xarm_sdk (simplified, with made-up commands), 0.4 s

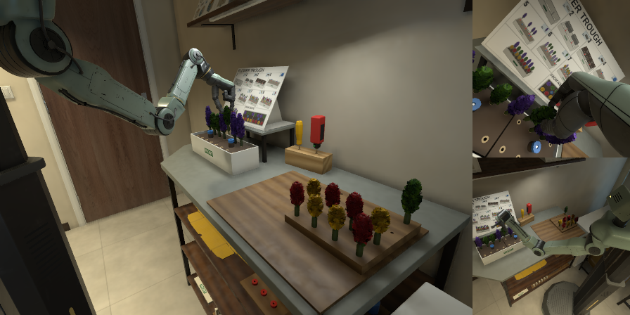R 757 -202 247, -12 -16 -98, 73 -68 2, 19, tips 20 29 149, 21 80 150, 8 53 76, -13 51 68. Base. Camera -368 -574 446, 89 27 -35, 26 -96 -8
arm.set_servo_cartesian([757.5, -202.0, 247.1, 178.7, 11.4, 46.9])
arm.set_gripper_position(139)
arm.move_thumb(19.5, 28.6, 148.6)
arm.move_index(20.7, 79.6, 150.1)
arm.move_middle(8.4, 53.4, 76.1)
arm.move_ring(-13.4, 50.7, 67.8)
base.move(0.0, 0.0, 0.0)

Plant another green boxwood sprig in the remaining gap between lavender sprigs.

arm.set_servo_cartesian([757.7, -202.0, 237.2, 179.8, 12.0, 47.2])
arm.set_gripper_position(27)
arm.move_thumb(21.0, 41.3, 146.0)
arm.move_index(22.5, 66.6, 147.0)
arm.move_middle(8.4, 53.4, 76.0)
arm.move_ring(-13.3, 50.3, 68.5)
base.move(-0.1, 0.0, 0.0)
